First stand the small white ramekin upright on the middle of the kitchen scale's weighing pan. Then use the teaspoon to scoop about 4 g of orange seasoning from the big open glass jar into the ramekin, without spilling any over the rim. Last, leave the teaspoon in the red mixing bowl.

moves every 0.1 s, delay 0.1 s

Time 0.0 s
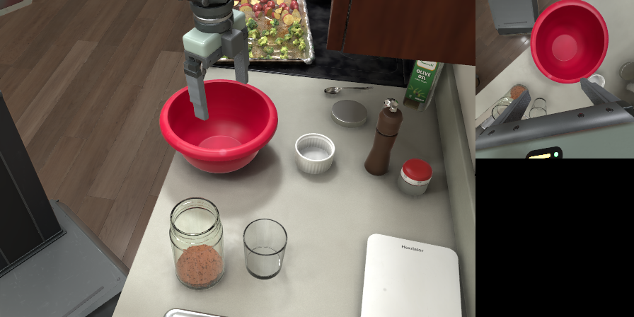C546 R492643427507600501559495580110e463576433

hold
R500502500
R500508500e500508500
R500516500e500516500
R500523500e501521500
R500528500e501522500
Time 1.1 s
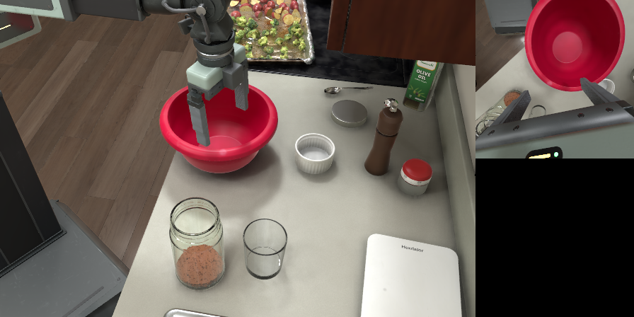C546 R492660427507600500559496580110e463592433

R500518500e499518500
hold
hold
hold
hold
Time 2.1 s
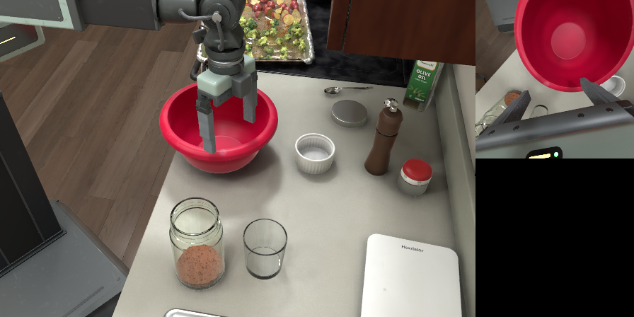C546 R497666427503599489565506576110e468599437

R534488507478515500500
R538483511477514496500
R538479515477514493500
R538474519477513491500
R539471523477512488500
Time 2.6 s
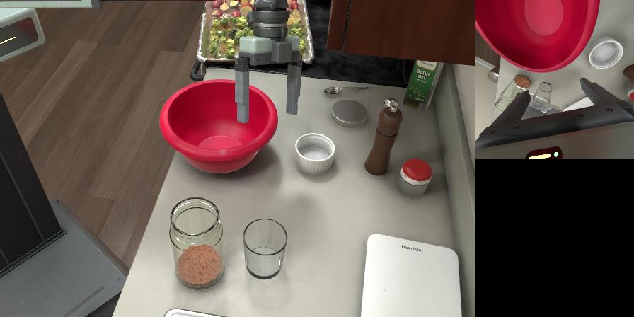C546 R518656434500585447585528544110e493599469

R538469528479510486500
R536467531480509484500
R533466534481508483500
R530467535483506483500
R525471532486504485500
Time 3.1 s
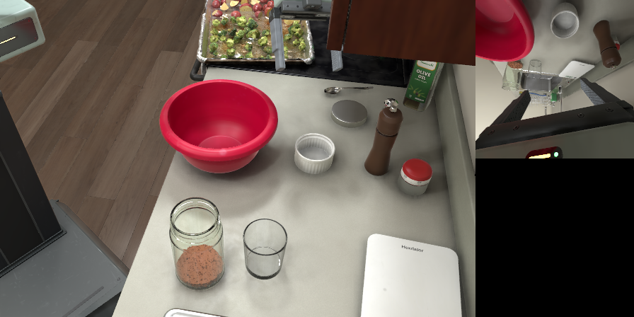C546 R536640449508561421596515522110e504599494

R518476527489503487500
R512483519493501491500
R507490511496500495500
R503495504498500497500
hold
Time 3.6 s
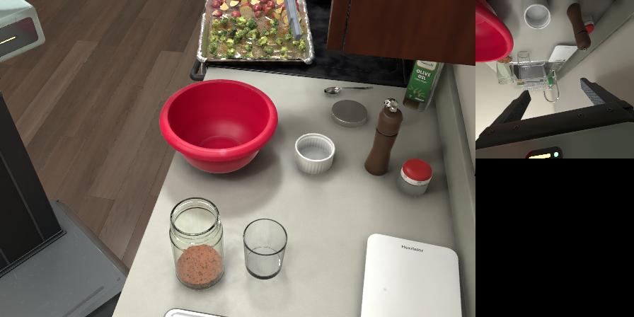C546 R544631461515547413599500517110e509599513

hold
hold
R500501500
R500505500e500505500
R500510500e500510500
R500515500e500515500
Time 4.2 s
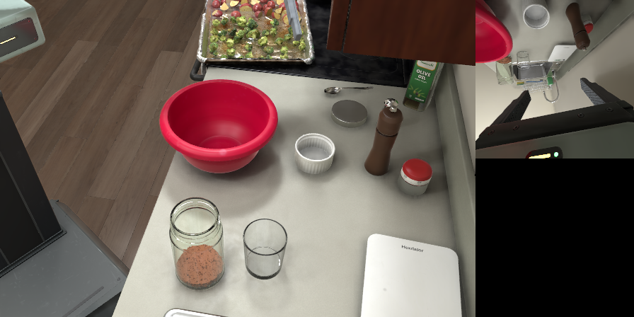C546 R544631461515547413599500517110e509600512

R500519500e500518500
R500524500e501521499
R500528500e501522498
R500528500e501522498
R500525500e501522499
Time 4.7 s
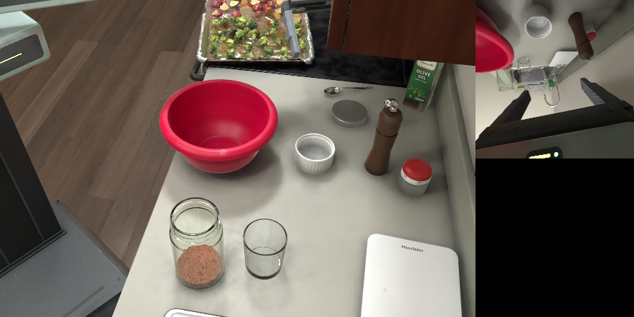C546 R544644460515548414599500517110e509613512

R500525500e500522500
R500524500e500522500
R500524500e500522500
R500525500e500522500
R500525500e500522500
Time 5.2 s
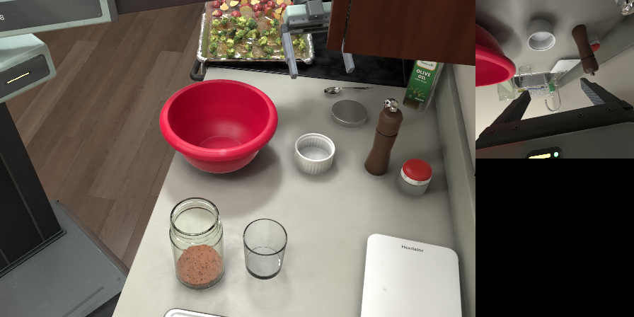C546 R544655460515548414599500517110e509623512

R500524500e500522500
R500524500e500522500
R499525500e500522500
R499524500e500522500
R500523500e501522500
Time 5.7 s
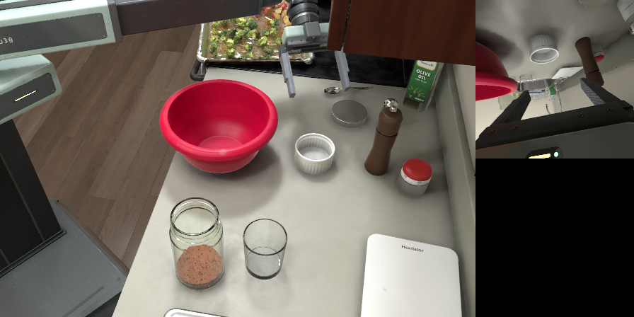C546 R544669460515548414599500517110e509638512

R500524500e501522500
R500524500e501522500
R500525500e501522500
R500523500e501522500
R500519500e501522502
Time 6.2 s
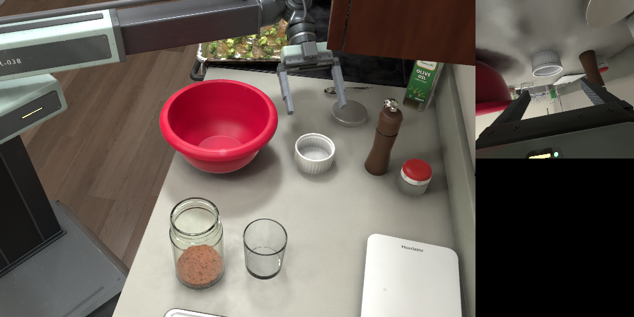C546 R544682460515548414599500517110e509651512

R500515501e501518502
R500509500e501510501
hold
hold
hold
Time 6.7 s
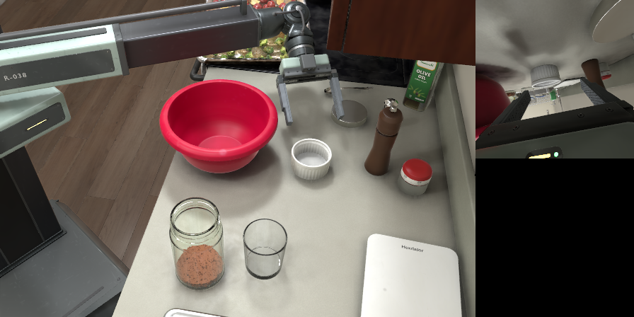C546 R544687460515547413599500517110e509656512

hold
R500501497501502500500
R499502492501506500500
R498504485502511500500
R496506479503515500500
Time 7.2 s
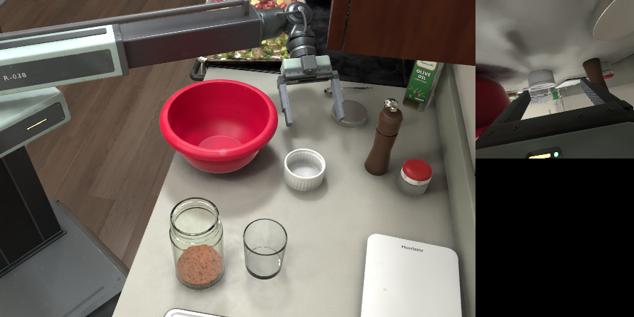C546 R544687459512547413599500513110e511656511

R494508472504520500500
R493509468505523500500
R491512467506520500500
R489514469508516499500
R488515473508511498500
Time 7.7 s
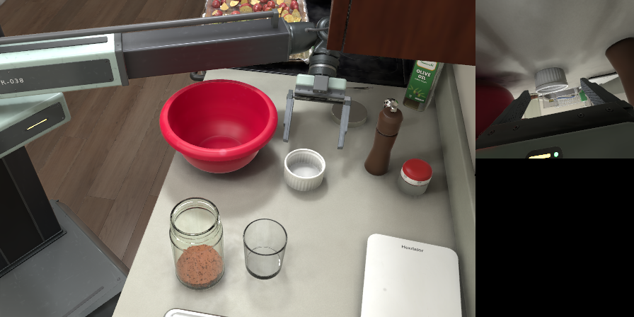C546 R540693442479556420597500475110e529656490

R490515476508507498500
R491513480507504498500
R494511484506502498500
R496507490504500498500
R498504494502500499500
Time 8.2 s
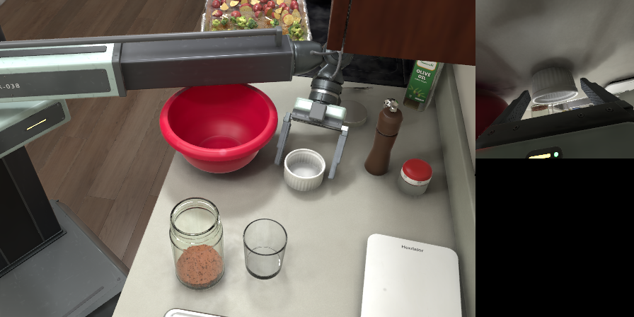C546 R535700431474566430594500465110e527656476

hold
R500501499
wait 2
R500500500500500500460
R500500500500500500460
R500500500500500500460
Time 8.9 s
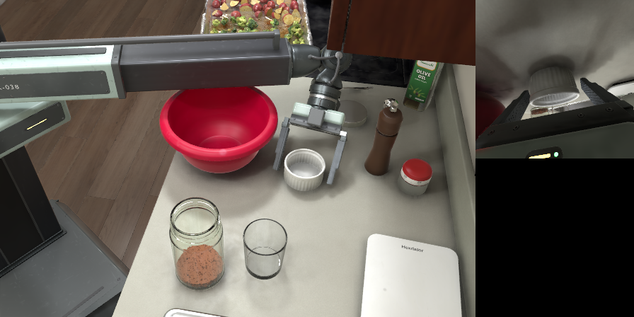C546 R534701429474567431594500465110e526656475

hold
R500499500500500500460
R500499500500500500490
R500500501500500500490
R500500501500500500490
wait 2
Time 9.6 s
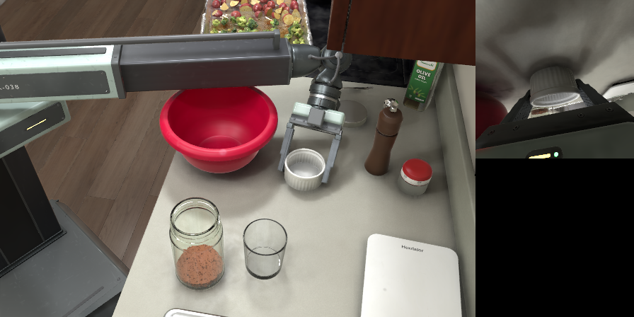C546 R534701430474567431594500465088e526656475

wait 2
R500497500
R500492500e499493500
R499488500e499488500
R499488500e499488500
R500493500e499493500
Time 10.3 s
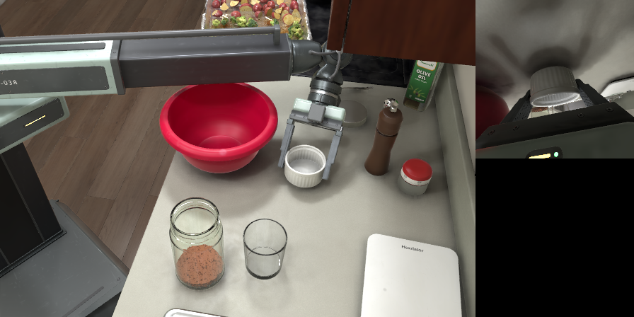C546 R534697430474567431594500465088e526652475

hold
hold
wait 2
R502497496499499500500
R505493491497497501500
R510489483494494501500
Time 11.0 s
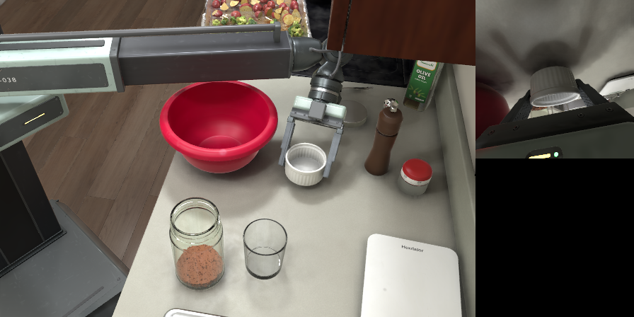C546 R535696428475566430594500466088e527651475

R516487476493491501500
R522488468494485501500
R527490461495479501500
R530493459497474501500
R531496459499471500500
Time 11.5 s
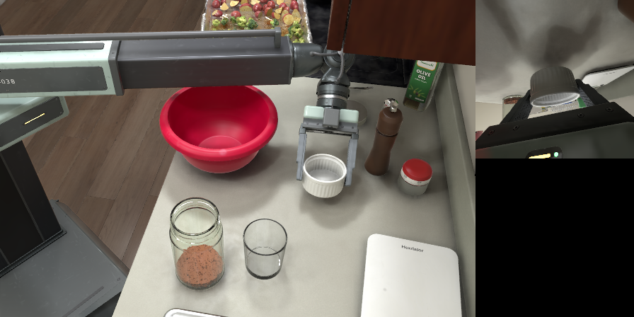C546 R546690412494558419600500493088e524651465

R532498460499470500500
R532499461500470500500
R532501463500470500500
R530500464501470499500
R529501465501471499500
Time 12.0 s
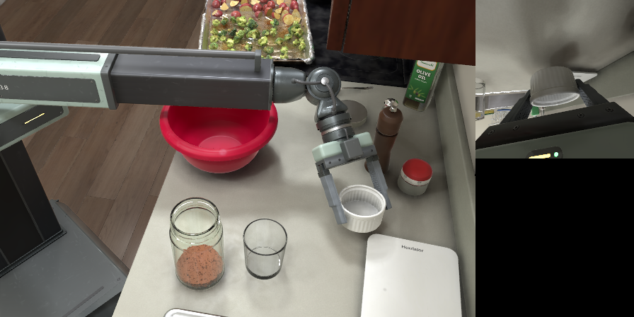C546 R564690390537558427589501546088e513651440

R528500466501473500500
R527500468501475500500
R525501469501478500500
R521502471501482501500
R518504475502486502500
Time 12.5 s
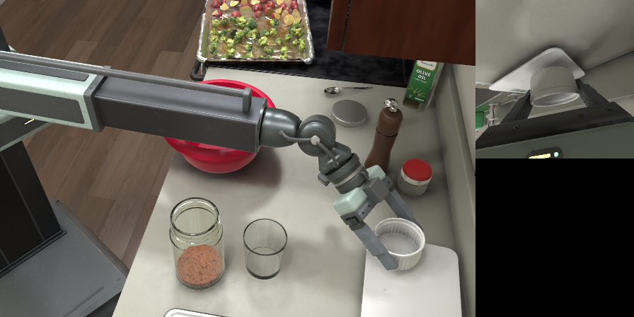C546 R578691372565559452559500581088e511651410

R513508482503491504500
R508511487504494506500
R504510493503497505500
R501507497502499503500
R500503500501500502500
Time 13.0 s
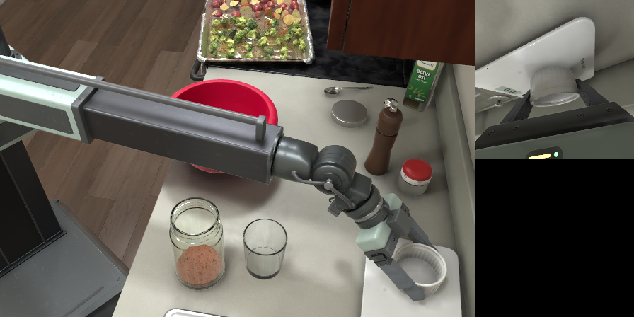C546 R584696364566566464548500588088e516651398

hold
hold
R500501500501500501522
hold
hold
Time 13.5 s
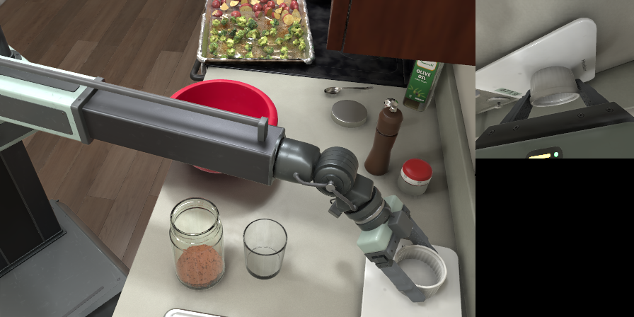C546 R584696364565567465547500588088e516651397

hold
R500501500500500500500
hold
hold
hold
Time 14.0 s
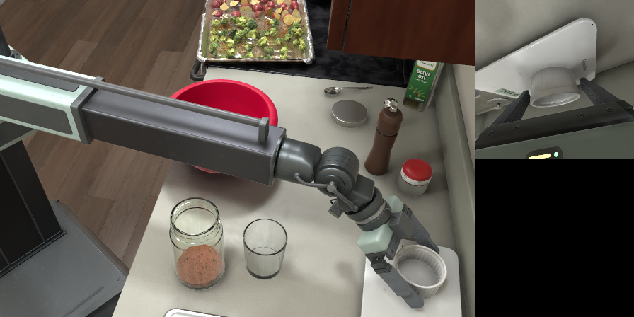C546 R584696364565567465547500588110e517651397

R496496502499500498500
R491491504497500495500
R483483509495501492500
R476477514494501489460
R470477524495500490460
